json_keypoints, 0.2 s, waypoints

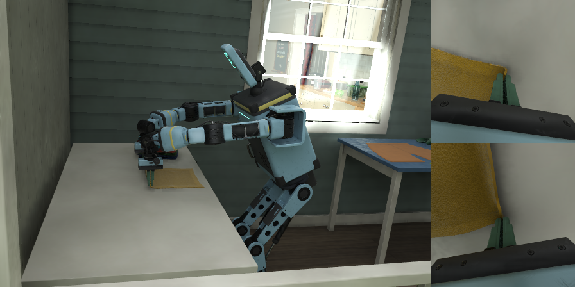R 651 -121 831, -1 1 -100, 100 2 -1, 3. L 647 122 824, -3 1 -100, 100 2 -3, 3. Base. Camera 847 1923 1514, -26 -93 -26, -97 25 8
{"right": {"points": [652.3, -122.0, 950.7, 640.1, -121.0, 830.8, 662.8, -120.6, 830.6]}, "left": {"points": [650.4, 120.9, 944.2, 658.8, 122.6, 824.0, 635.4, 122.1, 824.6]}, "base": [0.0, 0.0, 0.000]}

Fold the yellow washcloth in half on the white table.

{"right": {"points": [652.3, -122.1, 950.4, 638.7, -121.1, 830.5, 663.9, -120.7, 830.3]}, "left": {"points": [648.2, 121.7, 950.5, 660.4, 123.1, 830.4, 634.4, 122.5, 830.6]}, "base": [0.0, -0.1, 0.000]}
